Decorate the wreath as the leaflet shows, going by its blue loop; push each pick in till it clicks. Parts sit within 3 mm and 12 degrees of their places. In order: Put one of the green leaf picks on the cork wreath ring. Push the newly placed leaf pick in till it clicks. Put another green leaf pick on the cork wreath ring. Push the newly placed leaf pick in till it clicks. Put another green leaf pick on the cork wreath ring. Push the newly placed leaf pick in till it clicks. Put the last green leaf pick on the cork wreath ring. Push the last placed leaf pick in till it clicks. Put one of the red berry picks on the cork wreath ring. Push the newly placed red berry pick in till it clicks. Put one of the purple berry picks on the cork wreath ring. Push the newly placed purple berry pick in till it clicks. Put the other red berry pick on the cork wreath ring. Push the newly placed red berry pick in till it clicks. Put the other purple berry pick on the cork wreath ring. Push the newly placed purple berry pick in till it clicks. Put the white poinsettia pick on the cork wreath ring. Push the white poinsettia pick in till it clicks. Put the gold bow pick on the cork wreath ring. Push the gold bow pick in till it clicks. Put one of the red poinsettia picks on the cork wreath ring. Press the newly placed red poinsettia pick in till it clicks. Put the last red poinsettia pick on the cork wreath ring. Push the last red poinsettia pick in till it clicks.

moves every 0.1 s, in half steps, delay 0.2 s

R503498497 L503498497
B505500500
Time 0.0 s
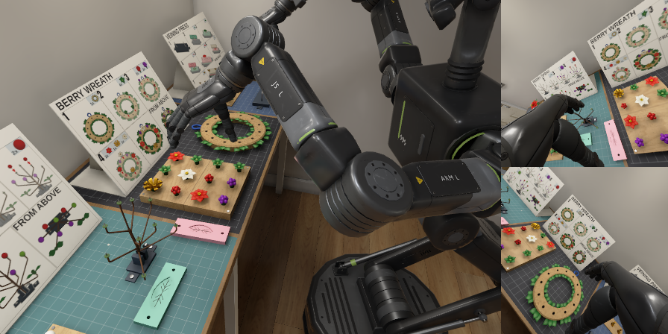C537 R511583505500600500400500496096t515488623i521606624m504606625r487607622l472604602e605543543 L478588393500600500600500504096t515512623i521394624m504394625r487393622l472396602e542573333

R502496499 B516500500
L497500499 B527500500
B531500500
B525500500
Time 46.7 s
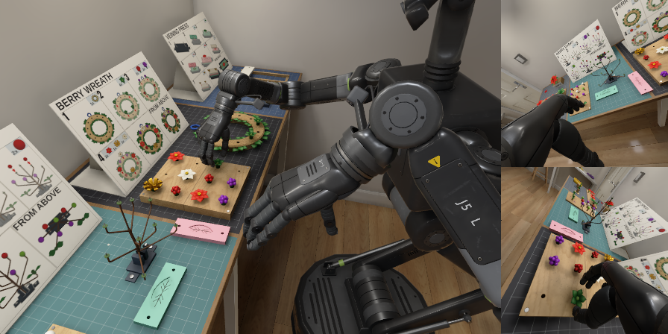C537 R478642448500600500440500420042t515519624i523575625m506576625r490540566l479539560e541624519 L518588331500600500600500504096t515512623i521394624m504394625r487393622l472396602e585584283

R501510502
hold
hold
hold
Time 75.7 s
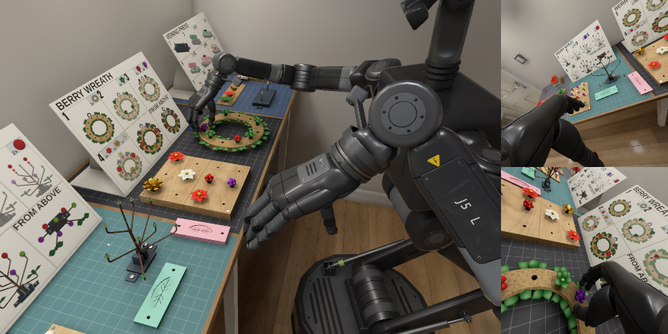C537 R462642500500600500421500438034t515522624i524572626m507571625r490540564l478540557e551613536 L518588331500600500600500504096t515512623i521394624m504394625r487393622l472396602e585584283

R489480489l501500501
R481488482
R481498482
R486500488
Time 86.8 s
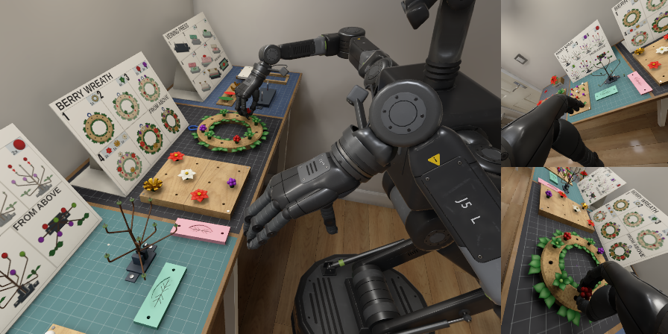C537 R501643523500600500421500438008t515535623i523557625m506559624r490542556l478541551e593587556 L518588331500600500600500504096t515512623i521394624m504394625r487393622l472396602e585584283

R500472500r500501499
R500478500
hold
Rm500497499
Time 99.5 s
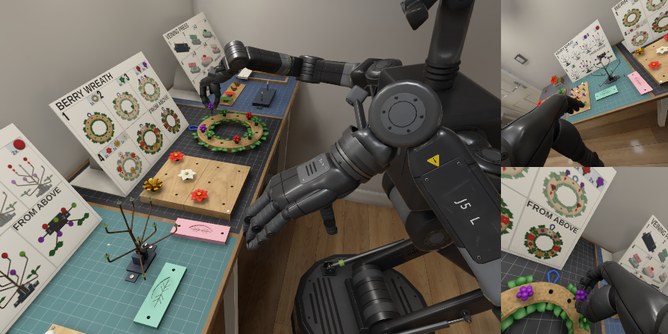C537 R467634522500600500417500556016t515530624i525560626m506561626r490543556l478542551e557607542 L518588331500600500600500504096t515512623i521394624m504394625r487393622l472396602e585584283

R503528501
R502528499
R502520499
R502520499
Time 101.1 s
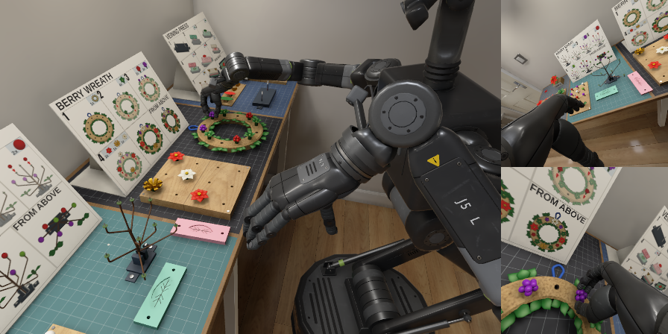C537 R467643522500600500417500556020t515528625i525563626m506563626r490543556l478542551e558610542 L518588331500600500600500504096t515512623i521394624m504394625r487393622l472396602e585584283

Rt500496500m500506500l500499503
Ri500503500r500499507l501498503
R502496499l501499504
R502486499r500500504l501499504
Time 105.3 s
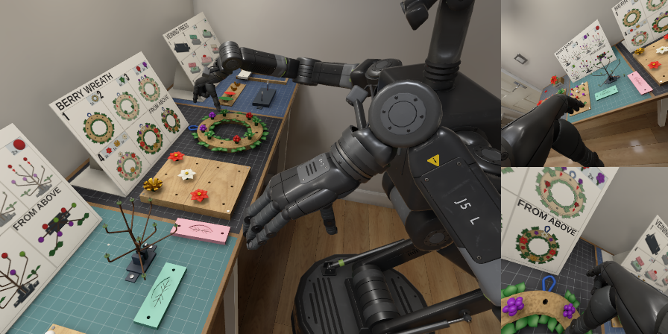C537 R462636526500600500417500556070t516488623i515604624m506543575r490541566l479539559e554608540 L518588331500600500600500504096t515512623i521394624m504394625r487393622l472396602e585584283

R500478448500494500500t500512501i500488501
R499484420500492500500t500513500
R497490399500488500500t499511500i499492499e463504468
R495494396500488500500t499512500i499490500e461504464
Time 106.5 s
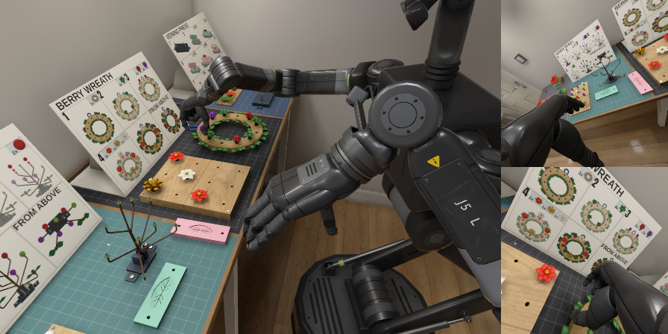C537 R459632468500600500407500536029t515515624i515575625m506543573r490540566l479539559e532611515 L518588331500600500600500504096t515512623i521394624m504394625r487393622l472396602e585584283

R496500398498488501500
R495502402498488501500r500501500e473494436
R497510410500490500500e479496440
R497522427500492500500e487504449
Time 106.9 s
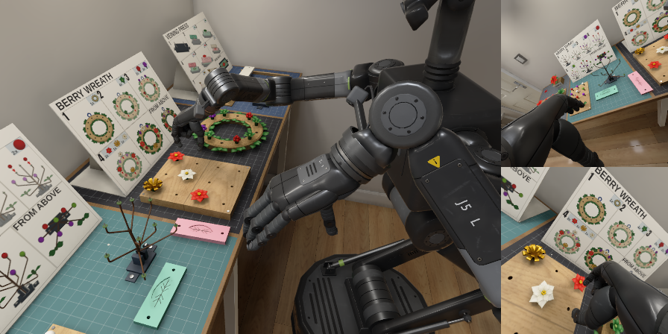C537 R457633446500600500404500528030t515515625i515578626m506543574r490540566l478539560e525611500 L518588331500600500600500504096t515512623i521394624m504394625r487393622l472396602e585584283

R501532452498494501500
R500534480
R501534497
R502530504
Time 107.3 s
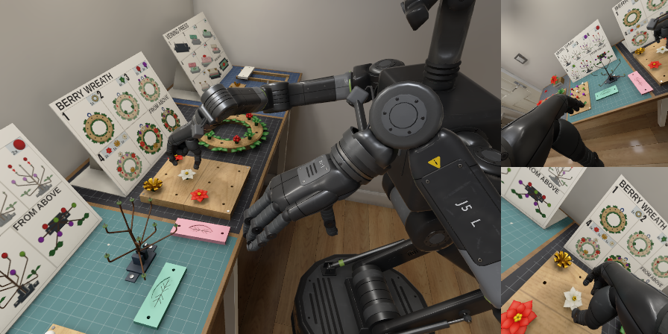C537 R457639434500600500403500524030t515515625i515578626m506543574r490541566l478539560e524613492 L518588331500600500600500504096t515512623i521394624m504394625r487393622l472396602e585584283

R502522504
hold
R503500501
hold
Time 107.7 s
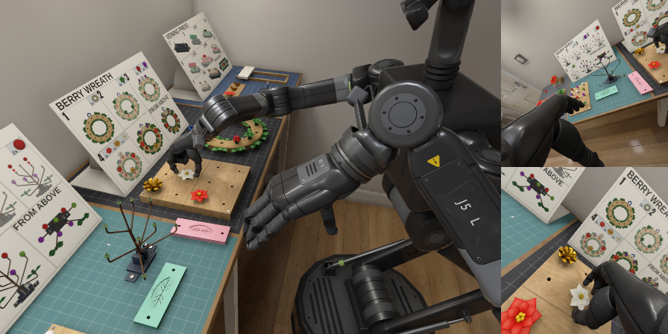C537 R457644434500600500403500524030t515515625i515578626m506543574r490541566l478539560e524616492 L518588331500600500600500504096t515512623i521394624m504394625r487393622l472396602e585584283

hold
hold
hold
R502498504
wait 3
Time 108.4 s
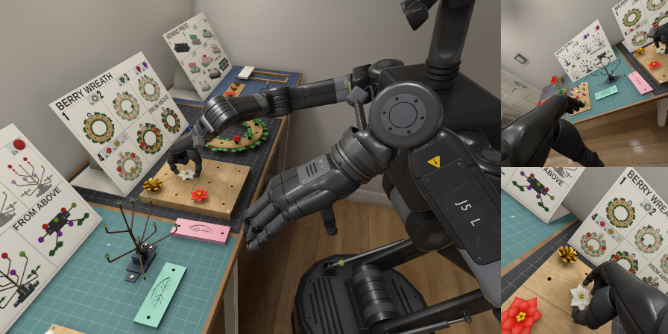C537 R457644435500600500403500524030t515515625i515578626m506543574r490541566l478539560e525616493 L518588331500600500600500504096t515512623i521394624m504394625r487393622l472396602e585584283

Rt500505500i500495500
hold
Rt500505500i500495500
Rt500505500i500494500
hold
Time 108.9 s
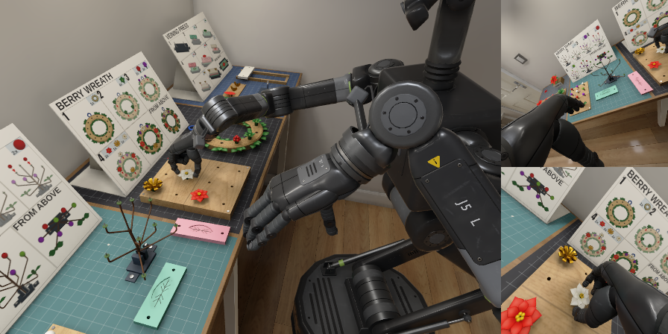C537 R457644435500600500403500524024t515520625i515574626m506543574r490541566l478539560e525616493 L518588331500600500600500504096t515512623i521394624m504394625r487393622l472396602e585584283

Rt500501500i500498500
Rt501506499i501494499m500500499r500500499l501500499
Rt500510498i501490498m500500497r500500497l501500497
R501488502t500512497i501489497
R501472502t500513497i501487497m500500497r500500497l501500497
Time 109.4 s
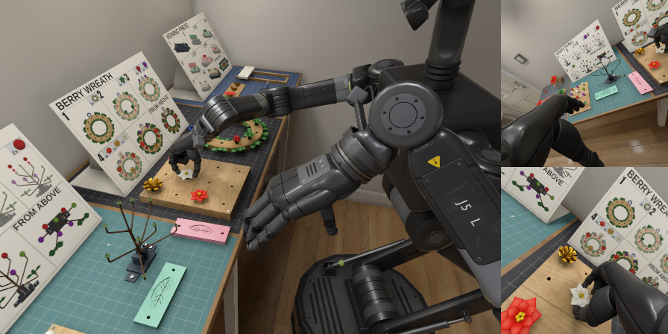C537 R457644435500600500403500524021t515522625i515571626m506543573r490541565l479539559e525616493 L518588331500600500600500504096t515512623i521394624m504394625r487393622l472396602e585584283

R502452506t501512498m500500497r500500497l501500497
R504440516m500500497
R504440540m500500497r500500497l500500498
R505448574m500500497r500500497l500500498
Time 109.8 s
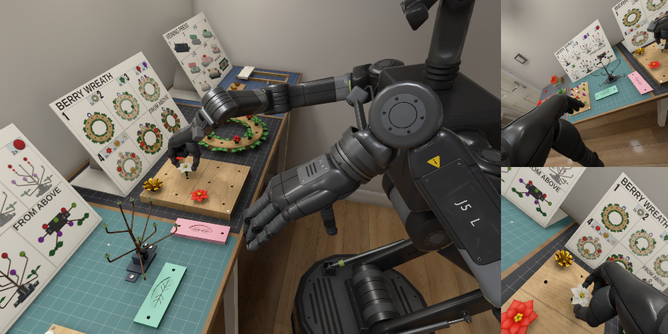C537 R457636436500600500403500524018t515523624i515569625m506543569r491540561l480539555e523612493 L518588331500600500600500504096t515512623i521394624m504394625r487393622l472396602e585584283

R505466600500502500500e520484572
R507482610m500500497r499501497l500501498e530490581
R508494612500502500500
R507498610
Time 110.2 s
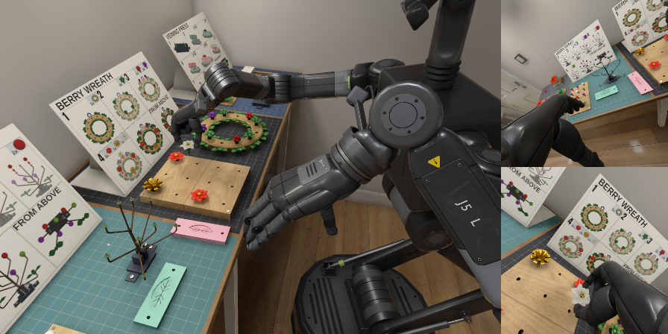C537 R458628455500600500403500525018t515523624i515569625m506543566r490540558l479539553e527609507 L518588331500600500600500504096t515512623i521394624m504394625r487393622l472396602e585584283

R506498612500502500500m500501498r500501499l500501499
R507498610
R507500610502502499500
R507498610m500501499r500501499l500501499e546488559
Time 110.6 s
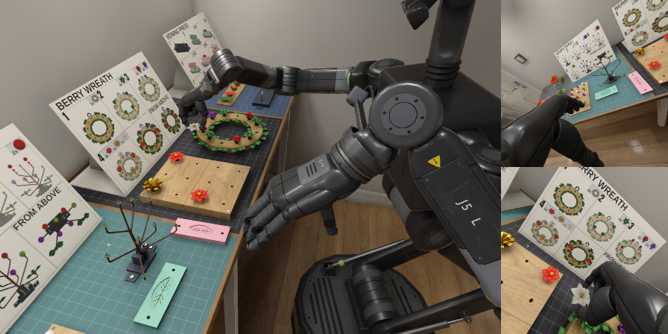C537 R459628479500600500403500526018t515523624i515569625m506544563r490542557l479541551e537610523 L518588331500600500600500504096t515512623i521394624m504394625r487393622l472396602e585584283

R507500610500502500500
R508502605
R506508591500502500500
R505516568
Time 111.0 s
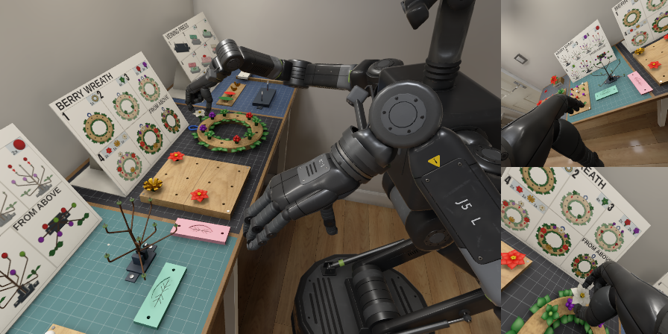C537 R460628502500600500404500527019t515523624i515569625m506545562r490542556l478542551e547608534 L518588331500600500600500504096t515512623i521394624m504394625r487393622l472396602e585584283

R504514540500502500500
R502506514
hold
R502498499
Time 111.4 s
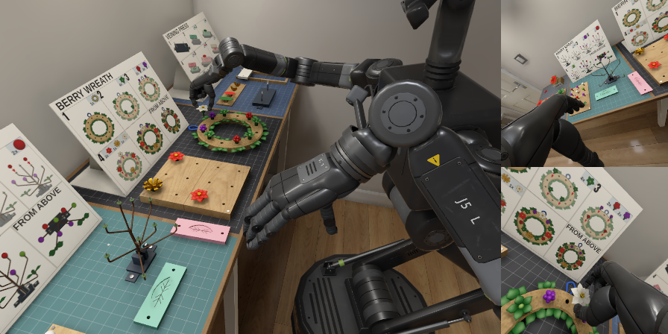C537 R461631512500600500404500528019t515523624i515569625m506545562r490542556l478542551e552608538 L518588331500600500600500504096t515512623i521394624m504394625r487393622l472396602e585584283

hold
R502506499t501508499i501493499r500501500
R502520499t501506499i501495499m500500501l500500501
R499530498t501504499i501496499m500499502r500500501
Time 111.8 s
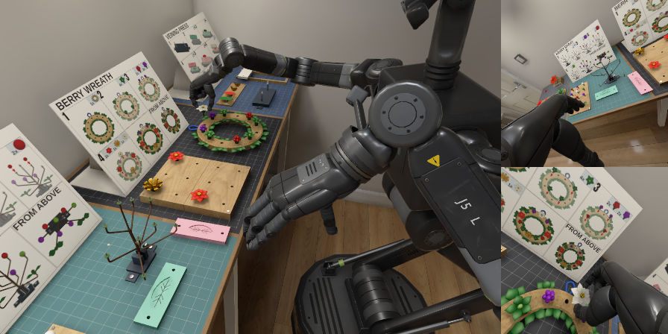C537 R461632512500600500404500528019t515523624i515569625m506545562r490542556l478542551e552608538 L518588331500600500600500504096t515512623i521394624m504394625r487393622l472396602e585584283

R500532500i501497499m500499503r500499502l501499502
R502526499t500503500i500497500m500499504r500499503l501499503
R503520501t500503500i500498500m500499504r500499504l501499503
R503518501m500500504l500499503
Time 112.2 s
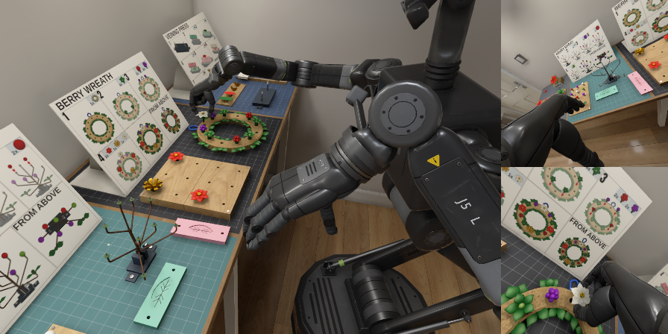C537 R460639511500600500404500528020t515522624i515571625m506544565r490542558l479541553e553611538 L518588331500600500600500504096t515512623i521394624m504394625r487393622l472396602e585584283

R503522501t500503499m500500503r500499503
R502520499l500499502
Rm500500502r500499502
Rt500502500l501500502
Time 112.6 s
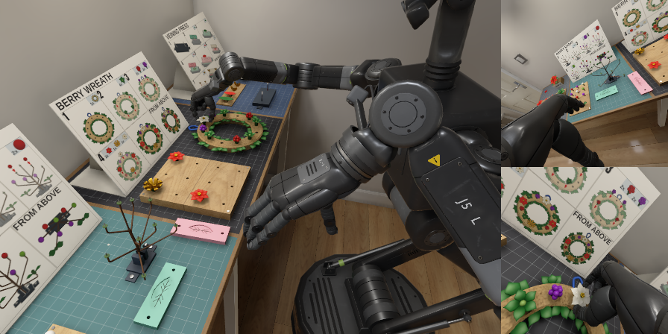C537 R460644512500600500404500528021t515522624i515571625m506544569r490541562l478540556e554613538 L518588331500600500600500504096t515512623i521394624m504394625r487393622l472396602e585584283

Ri500498500
Rm500500501
Rr500500501
Rm500500501
hold
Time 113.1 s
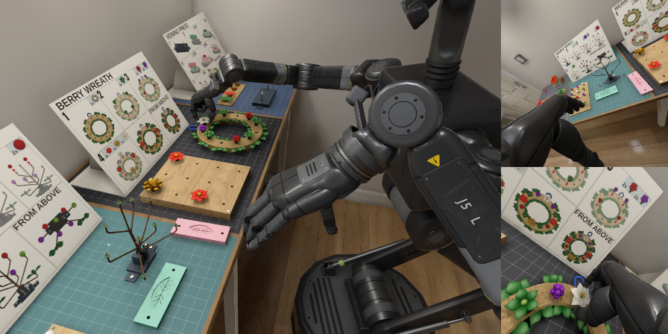C537 R460644511500600500404500528021t515521625i515571626m506543572r490540564l479540558e554613538 L518588331500600500600500504096t515512623i521394624m504394625r487393622l472396602e585584283

hold
Rt500501500i500499500
R502498499t500501500i500500501
Rt500499500i500501500
Rt500498500i500502500
Rt500497500i500503499
Rt500497500i500503500
Rt500496500i500505500m500500501r500500501l500500501
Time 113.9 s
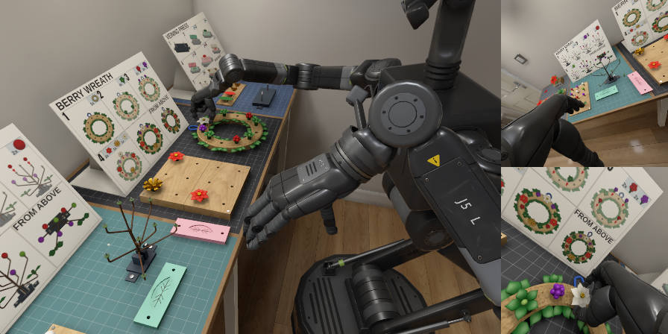C537 R460644511500600500404500528024t515520625i515573626m506544572r490540564l479540558e554613538 L518588331500600500600500504096t515512623i521394624m504394625r487393622l472396602e585584283

Ri500504500m500500502
Rr500500502l500500501
Rl500500501
Rm500500501
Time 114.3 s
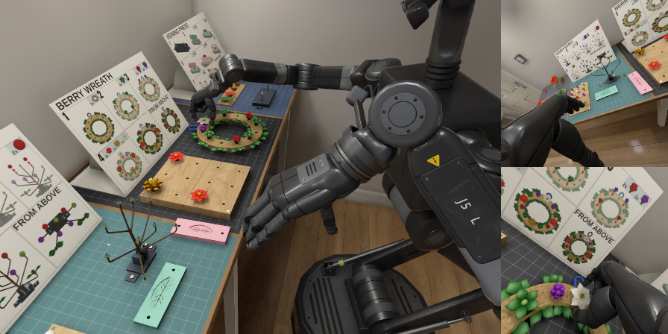C537 R460644511500600500404500528030t515516625i515578626m506544573r490540565l479539559e554613538 L518588331500600500600500504096t515512623i521394624m504394625r487393622l472396602e585584283

hold
R502492499
R502482499
R498476501
R491476504
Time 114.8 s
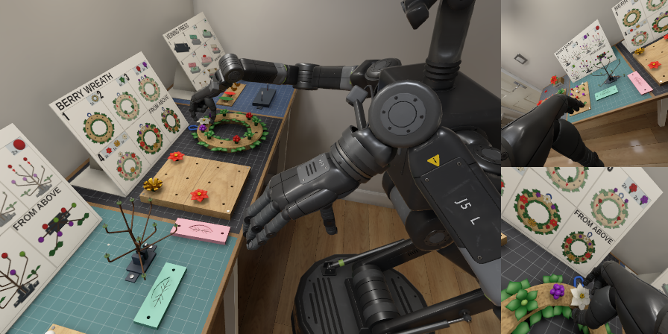C537 R460642511500600500404500528031t515515625i515579626m506544574r490540566l479539559e554612538 L518588331500600500600500504096t515512623i521394624m504394625r487393622l472396602e585584283

R481482506
R472490510
R471496508e479492487
R481502506
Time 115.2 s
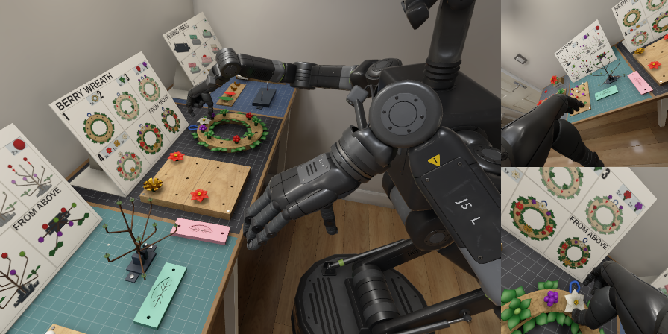C537 R456639512500600500404500528031t515515625i515579626m506544574r490540566l479539559e550611536 L518588331500600500600500504096t515512623i521394624m504394625r487393622l472396602e585584283

R493506503
R498516501
R501524502
R503532501
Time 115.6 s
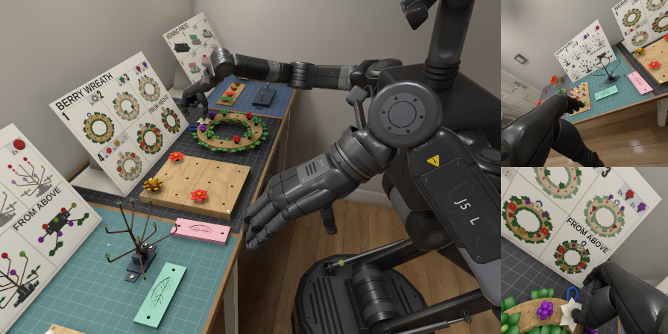C537 R453641513500600500404500528032t514514625i515579626m506544574r490540566l479539559e548611534 L518588331500600500600500504096t515512623i521394624m504394625r487393622l472396602e585584283

R503538501t501501500
Rt502501500
R502536504
Rt504501501
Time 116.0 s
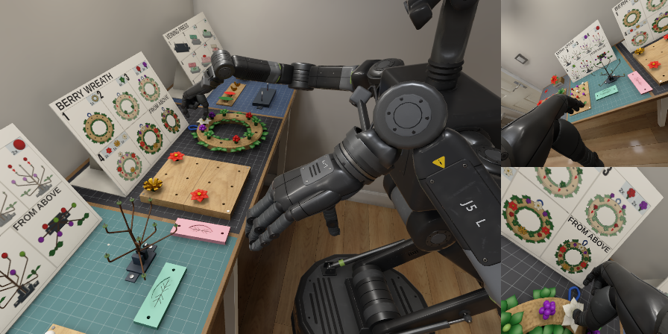C537 R453641513500600499404500528031t513515624i515579626m506544574r490540566l479539559e548611534 L519588330500600500600500504096t515512623i521394624m504394625r487393622l472396602e585584283

Rt504501501
R502522504t505495502i500505500
R502500504t505494502
R497476488t505493502
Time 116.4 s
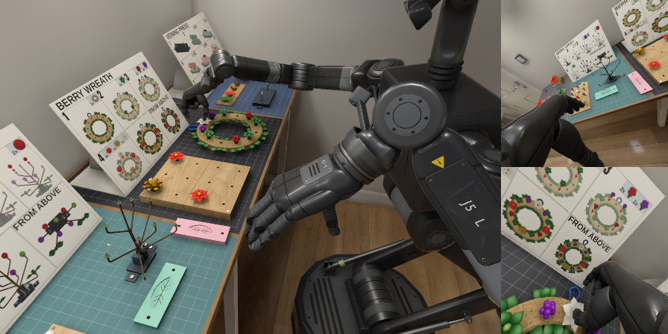C537 R453641513501600499404501528031t513515624i515579626m506544574r490540566l479539559e548611534 L518588331500600500600500504096t515512623i521394624m504394625r487393622l472396602e585584283

R493450457502498504500t503493501
R490444426t499499500
R487464403501498502500t497501499
R483486394t497502499e454496448
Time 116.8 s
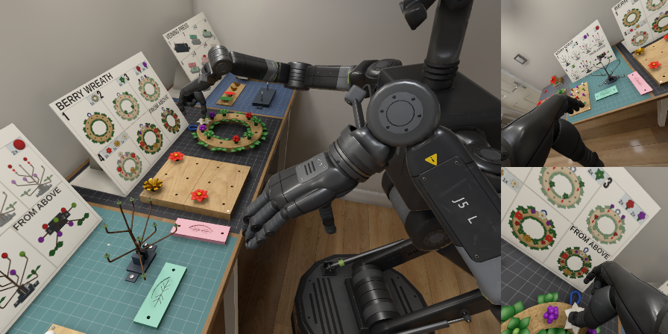C537 R451634505500600500404500527041t518508626i515583626m506544574r490540566l479539559e543609530 L518588331500600500600500504096t515512623i521394624m504394625r487393622l472396602e585584283

R481494393500496500500
R481498393
R480500391500498500500
R482498390499498503500
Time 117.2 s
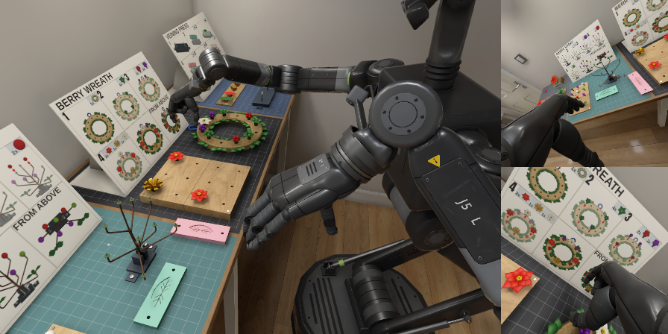C537 R447632481500600500403500525039t515510625i515583626m506544574r490540566l479539559e533609517 L518588331500600500600500504096t515512623i521394624m504394625r487393622l472396602e585584283

R482496390498496501500
R482498395500496500500e466488425
R482498390
R483498392500498500500
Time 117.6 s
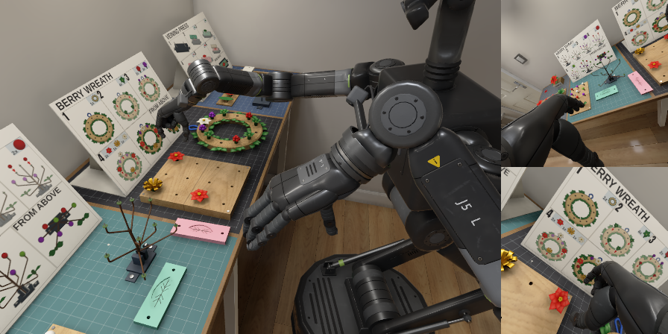C537 R443632457500600500403500523039t515510625i515583626m506544574r490540566l479539559e525608501 L518588331500600500600500504096t515512623i521394624m504394625r487393622l472396602e585584283

R482498395500496500500
R482502397
R484506405499498503500
R487518423499498503500
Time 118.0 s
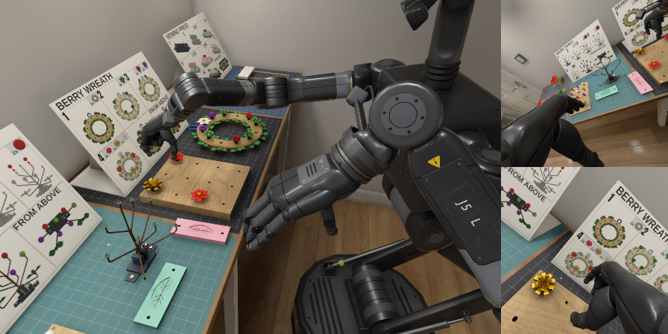C537 R438633434501600500402501521039t515510625i515583626m506544574r490540566l479539559e519604480 L518588331500600500600500504096t515512623i521394624m504394625r487393622l472396602e585584283

R493530448
R497536473
R498536490
R501532502
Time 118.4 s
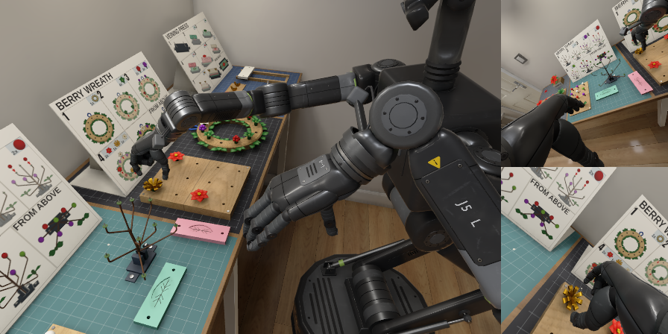C537 R436639421500600500402500520039t515510625i515583626m506544574r490540566l479539559e519604468 L518588331500600500600500504096t515512623i521394624m504394625r487393622l472396602e585584283

R503530503
R503522501
R503510501
hold
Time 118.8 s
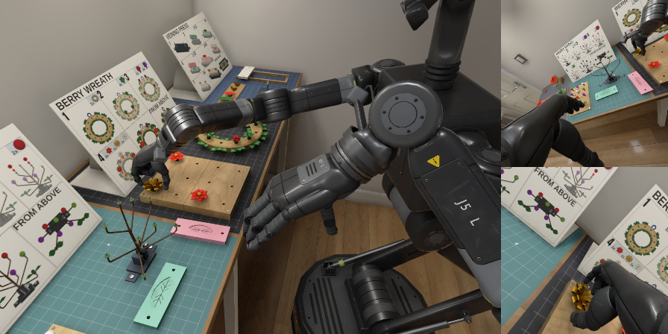C537 R436645421500600500402500520039t515510625i515583626m506544574r490540566l479539559e520608468 L518588331500600500600500504096t515512623i521394624m504394625r487393622l472396602e585584283

hold
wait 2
R502498504
Re499492503
hold
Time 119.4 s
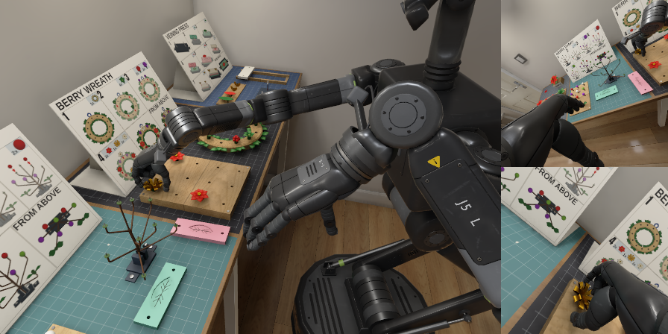C537 R436646421500600500402500520039t515510625i515583626m506544574r490540566l479539559e520608468 L518588331500600500600500504096t515512623i521394624m504394625r487393622l472396602e585584283

R502496504
hold
hold
Rt500504500i500496500
hold
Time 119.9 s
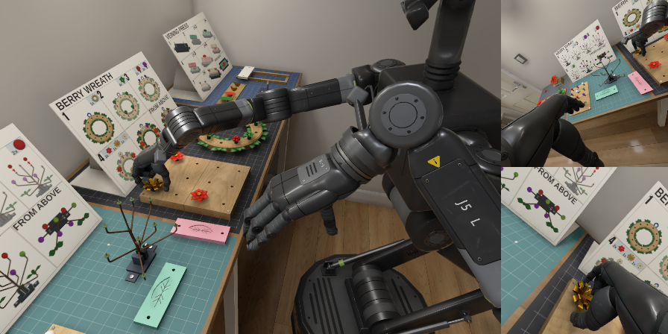C537 R436646421500600500402500520039t515510625i515583626m506544574r490540566l479539559e520607469 L518588331500600500600500504096t515512623i521394624m504394625r487393622l472396602e585584283

Ri500496500
R503498501t500503500i500495500
Rt500504500i500495500
Ri500494500
Rt500504500i500494500
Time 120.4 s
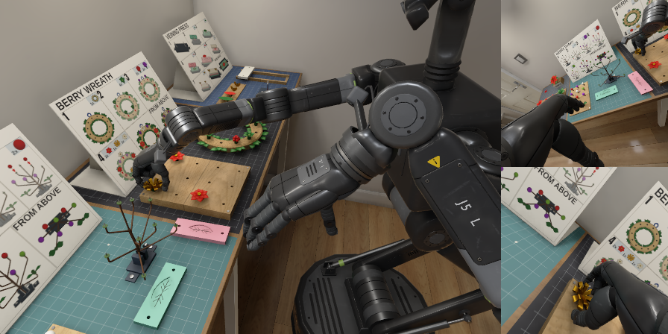C537 R436646421500600500402500520031t515514625i515578626m506544574r490540566l479539559e520607468 L518588331500600500600500504096t515512623i521394624m504394625r487393622l472396602e585584283

Rt500504500i500494500
Rt500502499i500497499
Rt500505499i500495499m500500498r500500498l500500498
R503488501m500500497r500500497
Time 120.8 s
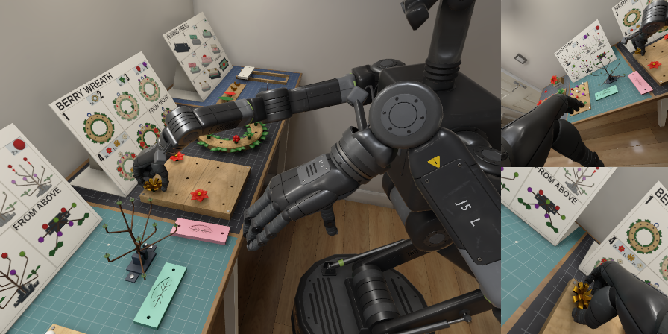C537 R436646421500600500402500520026t515517624i515573626m506544574r490540566l479539559e520607468 L518588331500600500600500504096t515512623i521394624m504394625r487393622l472396602e585584283

R503472501t500506499i500494499m500500497l500500497
R504454505m500500497r500500497
R508442509m500500497l501501498
R524442527t500505500m500500497r499501498l500501498
R544448549
